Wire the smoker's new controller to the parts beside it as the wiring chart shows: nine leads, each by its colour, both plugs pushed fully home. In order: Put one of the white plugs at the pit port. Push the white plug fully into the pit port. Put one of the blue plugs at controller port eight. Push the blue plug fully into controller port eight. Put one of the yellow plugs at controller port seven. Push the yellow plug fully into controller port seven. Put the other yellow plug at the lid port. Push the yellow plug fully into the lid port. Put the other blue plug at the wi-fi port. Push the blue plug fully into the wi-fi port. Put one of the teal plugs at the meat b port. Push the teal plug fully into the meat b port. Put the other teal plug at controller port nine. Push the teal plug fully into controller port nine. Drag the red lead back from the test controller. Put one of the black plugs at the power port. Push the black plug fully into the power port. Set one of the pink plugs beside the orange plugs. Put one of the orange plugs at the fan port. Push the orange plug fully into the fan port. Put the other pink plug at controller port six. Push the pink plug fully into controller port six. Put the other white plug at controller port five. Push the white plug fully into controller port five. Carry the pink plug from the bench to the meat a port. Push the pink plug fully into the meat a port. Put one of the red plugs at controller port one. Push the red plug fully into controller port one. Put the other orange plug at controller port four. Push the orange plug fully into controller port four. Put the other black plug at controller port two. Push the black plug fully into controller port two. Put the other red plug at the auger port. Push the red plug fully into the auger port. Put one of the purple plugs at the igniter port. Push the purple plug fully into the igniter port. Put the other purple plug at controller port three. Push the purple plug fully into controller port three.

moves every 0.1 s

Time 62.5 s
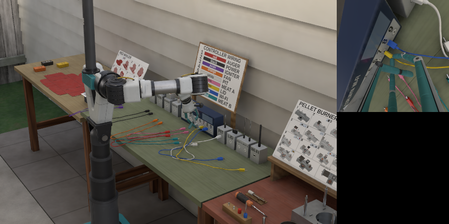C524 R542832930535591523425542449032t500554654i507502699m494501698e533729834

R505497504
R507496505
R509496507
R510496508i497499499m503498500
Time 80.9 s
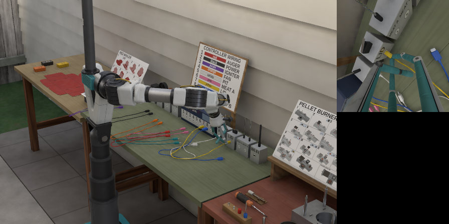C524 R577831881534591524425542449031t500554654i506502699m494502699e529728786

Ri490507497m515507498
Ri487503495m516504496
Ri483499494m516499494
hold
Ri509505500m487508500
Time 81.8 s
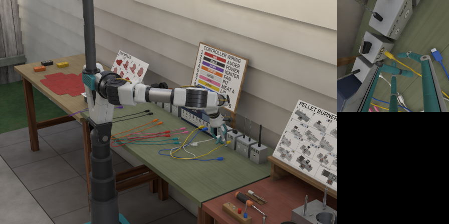C524 R577832880535591524425542449052t500554654i518513698m484513698e529728786

Ri499497502m498498502
Rm502496501
Ri498498500m502497500
Rm501498500
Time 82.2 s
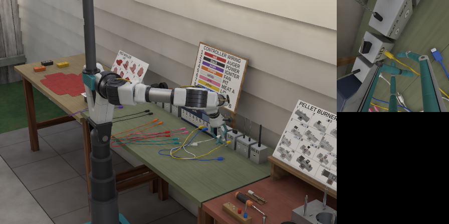C524 R577832880535591524425542449050t500554654i517510699m483510699e529728786

hold
hold
R496490498500502500500
R492481495500505500500e496490492
R484472486500510500500
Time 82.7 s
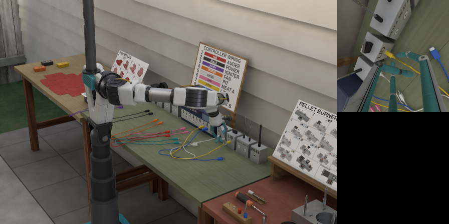C524 R576829880535591523424542451049t500554654i517510699m483510699e529727785

R476470475500514500500
R469476461500517500500
R464486449499519500500
R462497442499519500500e476502454
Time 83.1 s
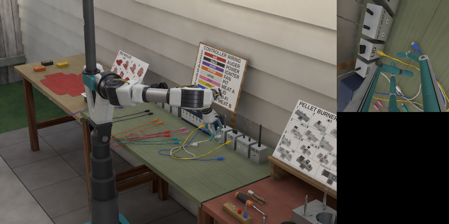C524 R567823867539591517416542466049t500554654i517510699m483510699e524724776

R463505441499519500500e475505456
R473514451499519500500
R484522464499519500500
R495524479499514500500
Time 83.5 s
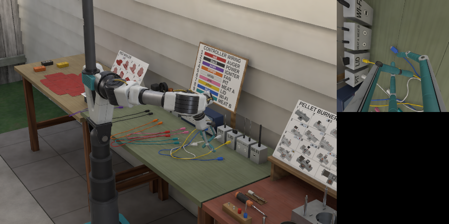C524 R560827851541591508411542483049t500554654i517510699m483510699e518725765

R502521491499509500500
R503513497
R501506500500502500500
hold
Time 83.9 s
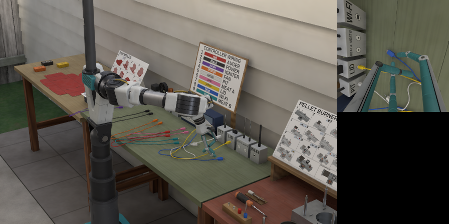C524 R561832850542591505410542488049t500554654i517510699m483510699e519727766

hold
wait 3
R507501503
R514505505500499500500
R517513506
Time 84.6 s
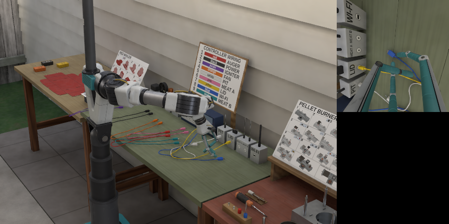C524 R563832850542591506410542488049t500554654i517510699m483510699e520727767

R515519505
R509518503
R504514501
R500507501
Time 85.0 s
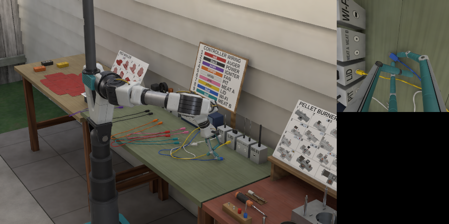C524 R567838851541591506410542487049t500554654i517510699m483510699e522729770

R499503500
hold
hold
hold
Ri492495501m508495501
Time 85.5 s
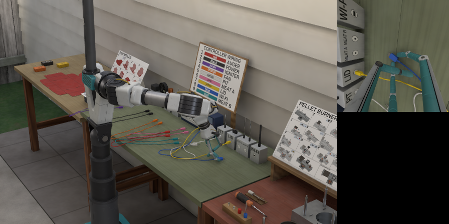C524 R567839851542591506410542487049t500554654i517510699m483510699e522730771

hold
Ri492495500m508495500
Ri489495498m511495498
Ri486495496m515495496
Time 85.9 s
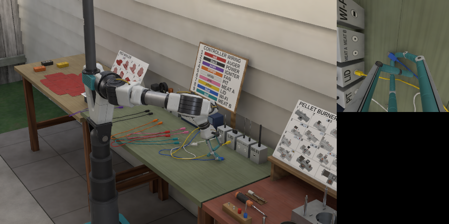C524 R567839851542591506410542487041t500554654i513505701m487505701e522730771

Ri483496495m517496495
Ri482498494m518499494
Ri481500494m519501494
Ri480502494m520502494
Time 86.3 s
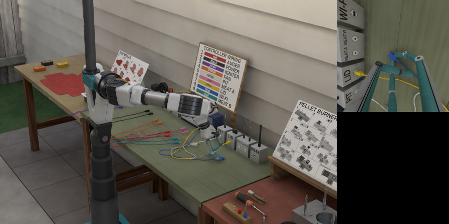C524 R567839851542591506410542487040t500554654i513505701m488504701e522730771

hold
hold
R496490500500498500500e497495495
R495479499500496500500
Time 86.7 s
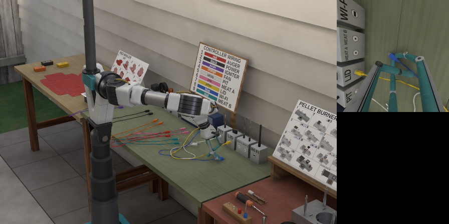C524 R567838851541591506410542486042t500554654i513508702m488507702e522730770

R496464497500492499500
R502455493500489499500
R519456486500486500500
R538465479500485500500
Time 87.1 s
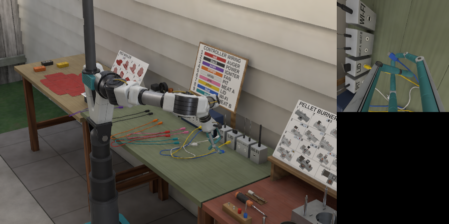C524 R569826849541591511413542476042t500554654i512508702m488507702e517726763

R554479473500484500500
R563490470500484500500e489504486
R566500470500483499500e496504495
R564508472500484499500
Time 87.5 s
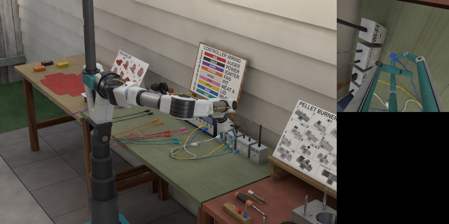C524 R588823841538591518418541461042t500554654i512509702m488507702e514727758

R554517481500484499500
R541523492500485499500
R528520502500489498500
R519513507
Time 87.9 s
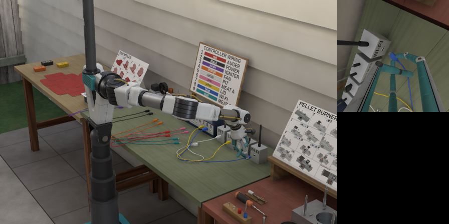C524 R601830838535591523424542450042t500554654i512510702m488507702e517730762

R510505507
R504501505501499499500
hold
hold
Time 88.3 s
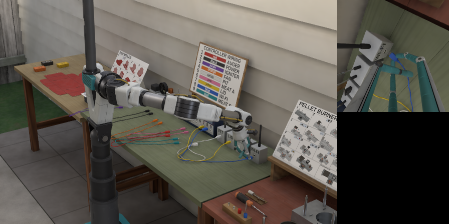C524 R603831839535590524425543449042t500554654i512510702m488507702e518731764

hold
hold
hold
hold
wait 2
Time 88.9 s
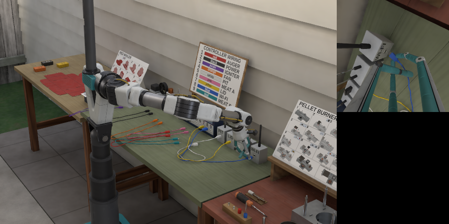C524 R603831840535590524425543449043t500554654i512510702m488507702e518731764

hold
R499498505496499497500
R501497509493498494500
R501497510
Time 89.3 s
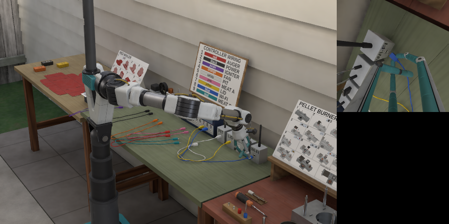C524 R604831841538590521428543446043t500554654i512510702m488507701e519730766

R502497507495498496500
R502498504
R502498503
R502498503
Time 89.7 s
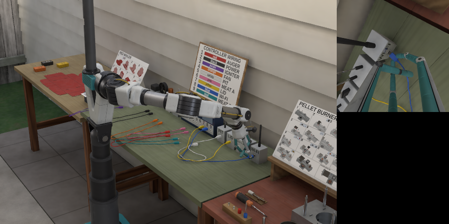C524 R605831842540590519429543444043t500554654i512511702m488507701e520729768

R502498503
R502498501
R502498499
R502499499
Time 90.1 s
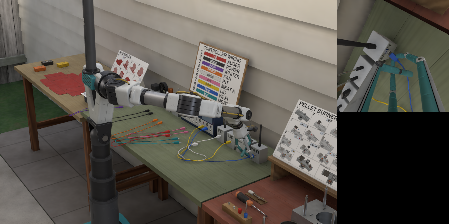C524 R606831842540590519429543444044t500554654i512512702m488508702e521729769

R502499498
R503498499
R503497501
R504497503
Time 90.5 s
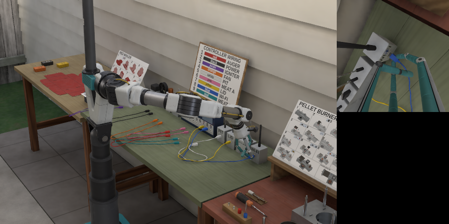C524 R607830842539590519429543444045t500554654i511512702m487510702e521730769

R506496504
R507497505
R507497505
R506497505
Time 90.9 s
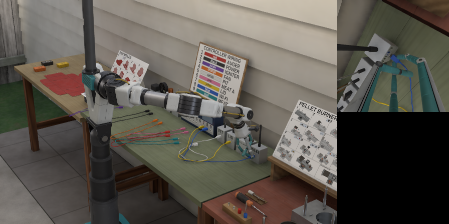C524 R608830842539590519429542444048t500554654i510515702m486514702e522730770

R505497505
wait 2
R503498503
R502499502
hold
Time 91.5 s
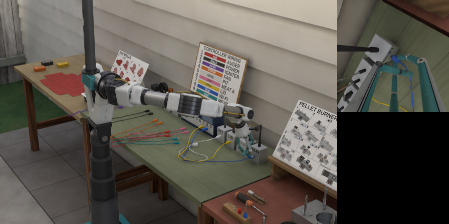C524 R608830843539590519429542444050t500554654i511517702m486515702e522730771

hold
R502498502
hold
R502498503
R504498504
R505498505
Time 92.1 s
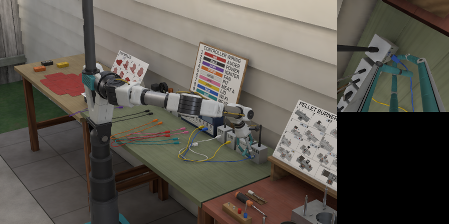C524 R608830843539590519429542444050t500554654i511517702m486515702e522730771

R507497506
R507497506
R505497505
R502497503
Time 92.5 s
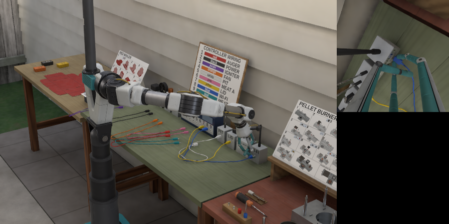C524 R610830844539590519429542444047t500554654i511514702m487513702e523730772

hold
R500498502
R499499501
hold
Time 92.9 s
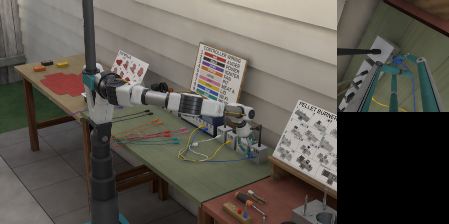C524 R610830844539590519429543444047t500554654i511514702m487513702e523730772

hold
hold
Ri507504500m496502500
Ri509505500m494503500
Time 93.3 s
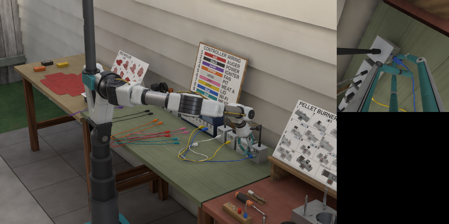C524 R610830844539590519429543444048t500554654i512514702m486513702e523730772

Rm493504500
Ri504502500
Ri498498500m501499500
Ri498495499m502496499
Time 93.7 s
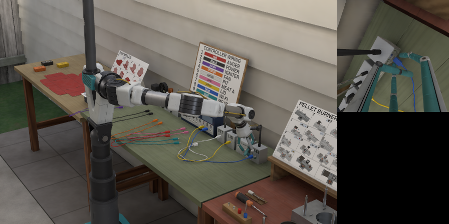C524 R610830844540590519429543444058t500554654i519518702m480517702e523730772

Ri499495499m502495498
Ri501496499m500497498
Ri501498499
hold
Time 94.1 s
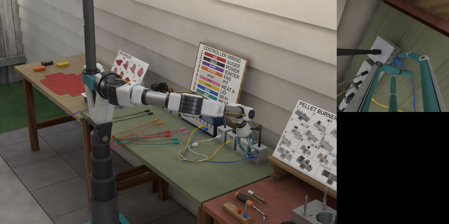C524 R610830844540590519429543444052t500554654i518512700m481512700e523730772

hold
Rm500499500
hold
hold
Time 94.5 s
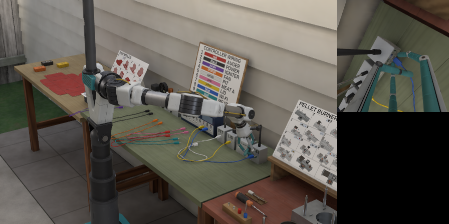C524 R610830844540590519429543444052t500554654i519512700m481511700e523730772

hold
R494499498502501501500i501499500
R489500496503502502500
R482502492504502504500
R479503490504502504500
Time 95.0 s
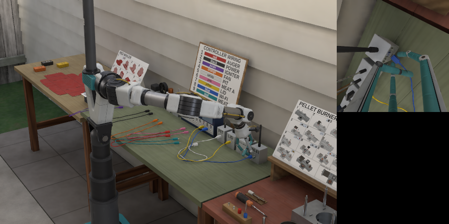C524 R607830843538590521427543447052t500554654i519511700m481511700e521730769

R480505491504502504500
R485505493503502503500e494503490
R491503496502501502500e497501495
hold
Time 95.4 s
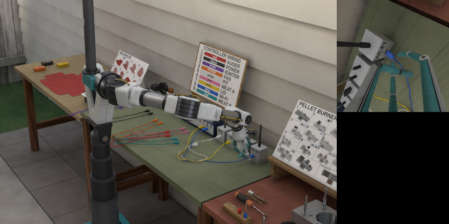C524 R603832841535591523425542449052t500554654i519511700m481511700e519731765

R497499500
hold
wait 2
Ri490495500m511493500
Ri484491498m516491498
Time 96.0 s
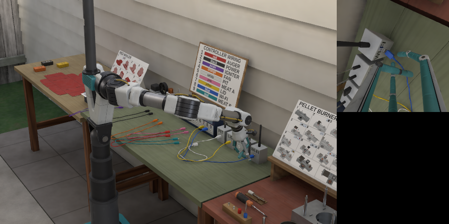C524 R603832840535591524425542449049t500554654i518510700m483510700e519731765

hold
Rm507496498
Ri491495497m507496497
Ri487493496m511495496
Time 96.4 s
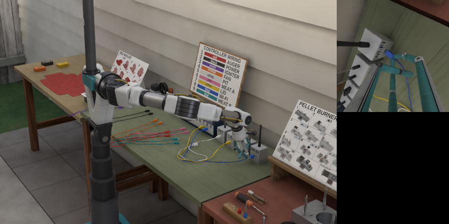C524 R603832840535591523425542449034t500554654i507504699m493503699e519731765

Ri483491494m515494494
Ri480490492m517495493
Ri479489490m519496492
Rm523497491
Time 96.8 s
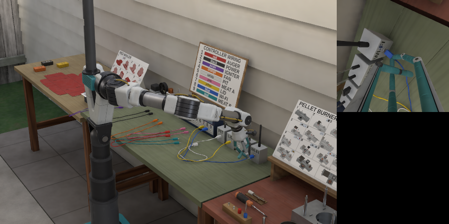C524 R602832840535591523425542449030t500554654i504502699m494501699e519731765

hold
hold
R503496501
R506495501
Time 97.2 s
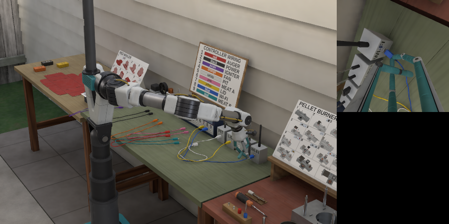C524 R602832840535591523425542449030t500554654i504502699m494501699e519731765

R508494503
R509494505
R510495507i498497498m505499498
R511495508501500499500i497494496m508496496
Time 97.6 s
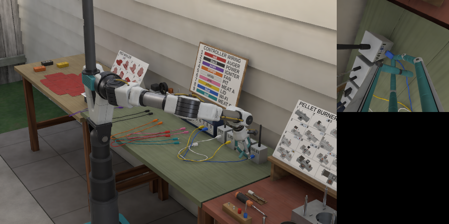C524 R604832840534591523424541449034t500554654i505506699m494506699e520731766

R509496508i495489494m510491494
Ri493481492m512483492
R506496506i489474491m513476491
R505496505i489473491m511473492
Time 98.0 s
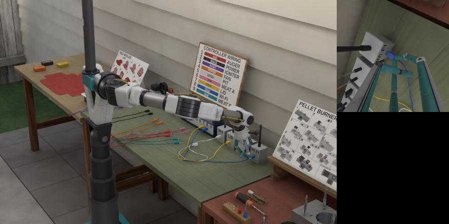C524 R605832840533591523424541449035t500554654i507507698m496507698e520731767

R502497503
R498498501
R499499501i494502501m503501501
R500498503i491506502m505506501
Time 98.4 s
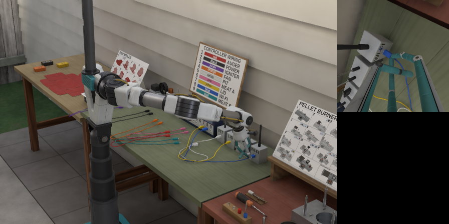C524 R604832840534591523424541449031t500554654i506498697m495498698e519731766

R501498503i489511502m507510501
Ri487507499m509506498
Ri486502495m512501495
Ri486497493m513496493
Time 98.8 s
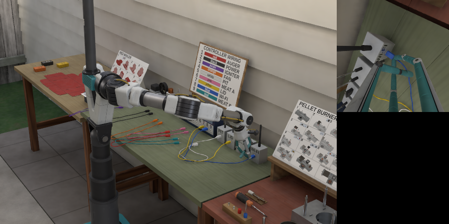C524 R605832840535590524425543450034t500554654i504507701m494507700e519731766

Ri510506500m493504500
Ri514509501m487508501
Ri516512503m483513503
Ri510506501m492505501
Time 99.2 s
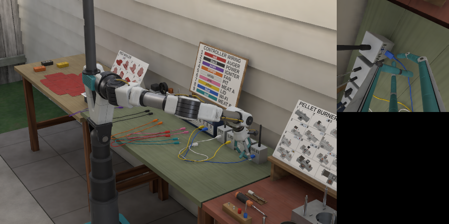C524 R604832840535591524425542449053t500554654i517515701m483514701e519731766

Ri500497500m501497500
Ri496494498m505493499
Ri495494498
Ri498496499m502497499
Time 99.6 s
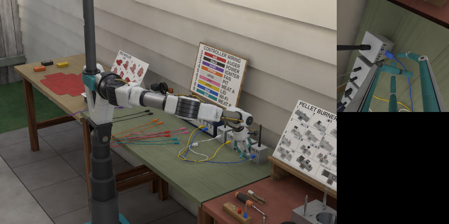C524 R604832840535591524425542449049t500554654i516511700m484510700e519731766

Ri499498499
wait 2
R498499501
R498500501
R498500501499500500500
hold
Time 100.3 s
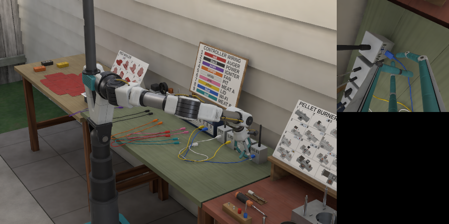C524 R604832840535591524425542449046t500554654i515509699m485509700e519731766

hold
hold
Ri488493499m510494500
Rm512493498
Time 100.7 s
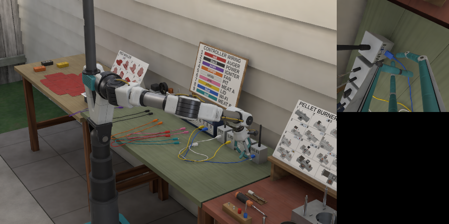C524 R604832840535591523425542449043t500554654i513508699m487508700e519731766

hold
Ri494496498m508496497
Ri490495496m512494495
Ri487493495m516492494
Ri484492493m519491492
Ri481492492m522491490
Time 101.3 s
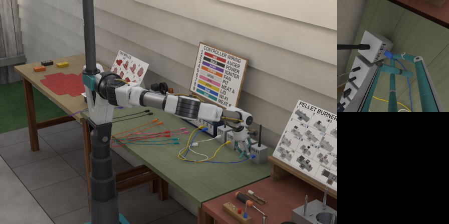C524 R604833840535591523425542449032t500554654i507502699m494502699e519731766

Ri477492490m524492489
hold
Ri495502499m503502499
Ri493503499m504502499
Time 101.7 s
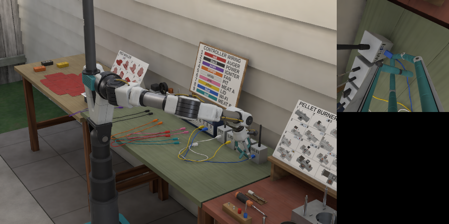C524 R604832840535591523425542449030t500554654i505502699m495502698e519731766

Ri491503498m506503499
Ri489501497m509501498
Ri487499495m511499496
R500498502i485496494m514496495
R502496503
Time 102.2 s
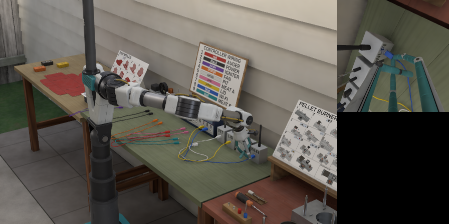C524 R604832840535591523425542449032t500554654i505504699m494504699e520731766

R505495504
R506494506i497497499m504497499
R506495506i496493498m506493497
Ri495488496m509488495
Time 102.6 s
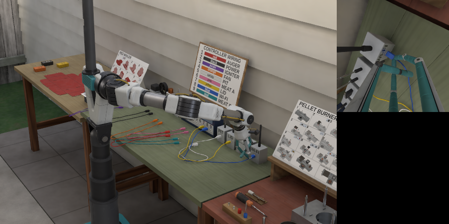C524 R605832841534591523424541449035t500554654i505507700m494507700e520731767

Ri493482493m511483492
Ri491478491m513479490
R505496505i489475490m514476489
R506496505
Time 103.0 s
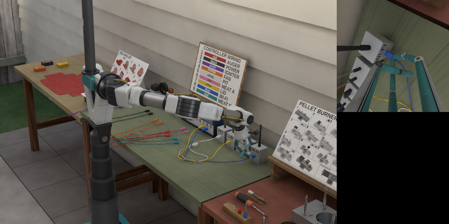C524 R604832840533592522424540449030t500554654i506501697m495501697e520731768

R503497503
R499498501
R499498501
hold
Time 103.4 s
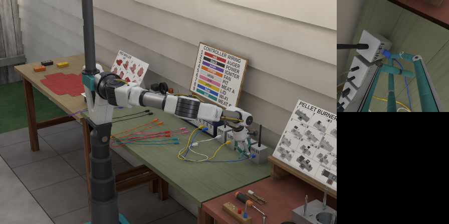C524 R603833839534591522424540449033t500554654i505495696m495495696e520731766

R502497504
hold
hold
Ri513508502m487508502
Ri515509502m485509502
